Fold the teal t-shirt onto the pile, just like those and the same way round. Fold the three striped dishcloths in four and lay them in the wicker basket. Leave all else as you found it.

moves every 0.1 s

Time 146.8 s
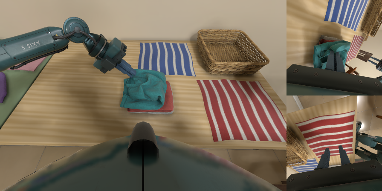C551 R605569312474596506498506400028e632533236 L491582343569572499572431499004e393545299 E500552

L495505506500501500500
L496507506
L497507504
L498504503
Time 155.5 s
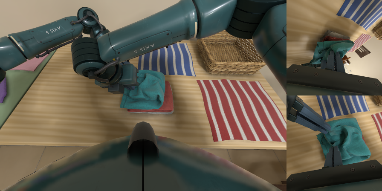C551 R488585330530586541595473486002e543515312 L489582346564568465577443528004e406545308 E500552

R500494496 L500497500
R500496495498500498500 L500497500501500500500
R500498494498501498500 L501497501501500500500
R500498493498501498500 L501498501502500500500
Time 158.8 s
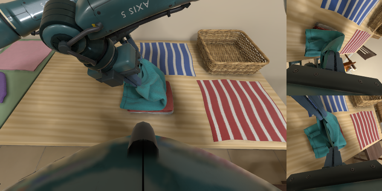C551 R495567318546584527589456484002e541498305 L497566344554580473584448516004e410533310 E500552

R507493499499500499500e503489495 L506493502501500502500
R504496499e502490495 L504496502
R502498499e500493496 L502498502501500501500
hold
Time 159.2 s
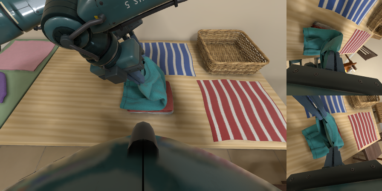C551 R497565318547584527588455485002e542494303 L499564344553581474585449515004e413531311 E500552

hold
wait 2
R501498499 L501498501
R503495499499500501500 L503495501501500501500
R505492500499500502500 L505491501501500503500
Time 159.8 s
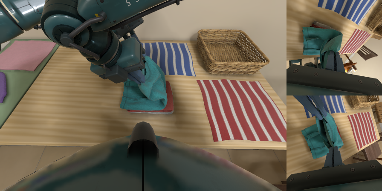C551 R497564318547584527588456485002e543493303 L499563344552581474585450515004e413530311 E500552

R507489500499500503500 L506489500501500504500
R508488500499500503500 L507489500501501504500
R509488500499499503500 L508489500501501503500
R509489500499499503500 L509489500501501503500
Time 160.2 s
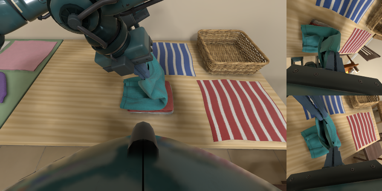C551 R500560318543586526590459486002e549491303 L502558343548584474588454513004e418526313 E500552

R509489500499500503500 L509489500501501504500
R509490500499500503500 L509489500500501504500
R510490500499499503500 L510490500500501504500
R510491500499499502500 L510490500501501504500
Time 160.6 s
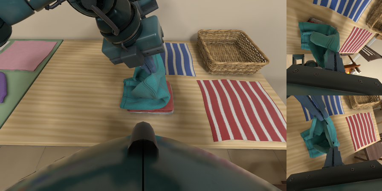C551 R504555319539588526592463487002e556489302 L506554343543586473590459511004e424522314 E500552

R510490500499500502500 L510491500501501504500
R510491500499500503500 L510491500501501503500
R511491500499499503500 L511491500501501503500
R511492500499499503500 L511491500501501504500
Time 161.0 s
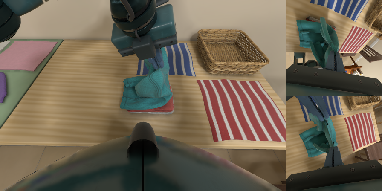C551 R509551319535590525594467489002e564488300 L511550343538588473592463510004e431519314 E500552

R510492500499499503500 L510492499501501504500
R508494500 L508494500501500503500
R506496499500500501500 L506496500501500502500
hold
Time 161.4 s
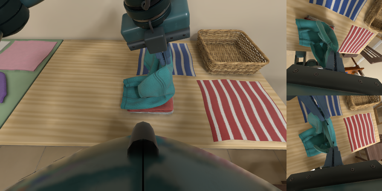C551 R512549319532591525595470490002e569488299 L514547343534590474594467509004e436516314 E500552

R501499500
L500500501
hold
hold
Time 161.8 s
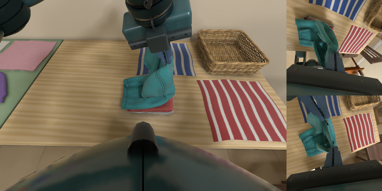C551 R512549319532591525595470490002e570488299 L515547343534590474594467508004e437515314 E500552

hold
hold
hold
hold
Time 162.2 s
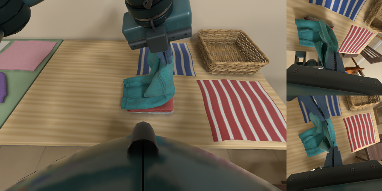C551 R512549319532591525595470490002e569488299 L515547343534590474594467508004e437515314 E500552

hold
hold
hold
hold
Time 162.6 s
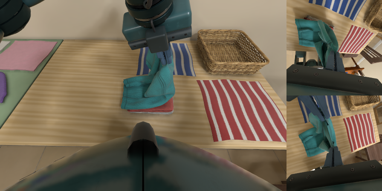C551 R512549319532591525595470490002e569488299 L515547343534590474594467508004e437516314 E500552

hold
hold
hold
hold
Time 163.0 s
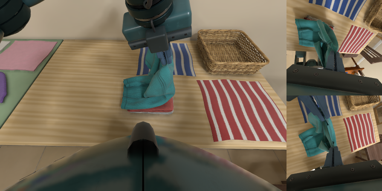C551 R512549319532591525595470490002e569488299 L515547343534590474594467508004e437516314 E500552

hold
hold
hold
hold
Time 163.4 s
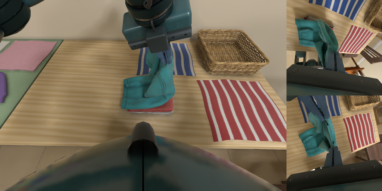C551 R512549319532591525595470490002e569488299 L515547343534590474594467508004e437516314 E500552

R501501500
R502502501499500501500 L502502502500500501500
R504504502 L505504503500501502500
R508507504500499502500 L508507504500501503500
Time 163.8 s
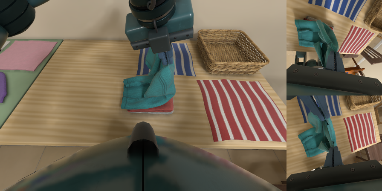C551 R514550319531592525595471490002e571489299 L516548343532591474595469508004e439516314 E500552

R511509506500499503500 L510509505500501503500
R511510506500499503500 L511510506500501503500
R510511505500499503500 L511511505500501504500
R510512504500499503500 L509512504501501504500
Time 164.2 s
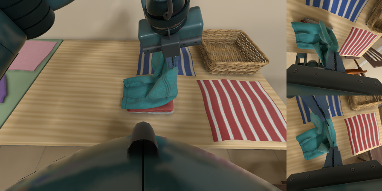C551 R518554322526593526597475491002e577492299 L520553346527592473596473506004e447517314 E500552

R510512503500499503500 L509512503501501504500
R509512502500499503500e513505498 L509512502500501503500
R508512501500499503500 L508512501500501503500
R507513500500499503500 L507513501500501504500
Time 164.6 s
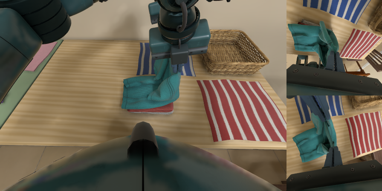C551 R522560323522594527598480493002e583495299 L524558346523594473597478505004e454518314 E500552

R507514500500499503500 L507514501500501504500
R507514500499499503500 L507514501501501503500
R506514500499499503500 L506514501501501503500
R506515499500499503500 L506515500500501504500
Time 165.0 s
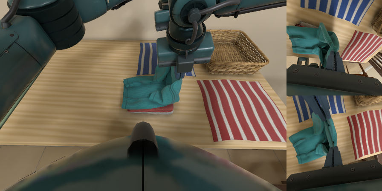C551 R525566323517595526599484494002e588499299 L527564347517595473598483503004e460521313 E500552

R506515499 L506515499500501504500
R505512499500500502500 L504512499
R502508499 L502508500501501502500
R501504500500500501500
